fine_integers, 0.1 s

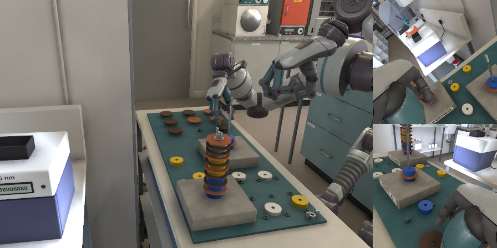R 503 -422 55, -5 42 -91, 99 13 0, 43, tips 22 15 153, 21 101 155, 9 54 93. L 674 -60 263, 0 0 -100, -85 53 0, 28, tips 25 -25 133, 25 -92 135, 8 -55 93. Camera 1363 349 506, -60 -70 -39, -77 64 3
50253,-42159,5510,-18366,-20971,-4069,4259,2152,1466,15327,2140,10126,15485,862,5404,9314,67432,-6024,26267,15183,-27494,-61,2835,2451,-2456,13299,2467,-9207,13506,838,-5455,9256

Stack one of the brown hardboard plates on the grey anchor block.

50859,-42213,3709,-18389,-20970,-4068,4275,2171,1488,15328,2142,10144,15486,861,5405,9325,67472,-6045,26243,15180,-27490,-65,2847,2463,-2450,13291,2470,-9203,13511,846,-5475,9201
